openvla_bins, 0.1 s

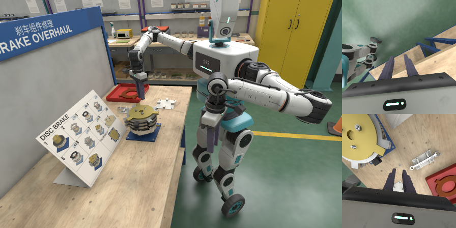R -187 -108 1232, 5 84 54, -63 -39 67, 24. L 161 123 755, 6 84 54, -52 49 -70, 36. Base. Camera 707, -6 -84 -54

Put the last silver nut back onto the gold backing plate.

129 143 140 126 102 110 47 128 128 128 128 128 128 71 128 128 128
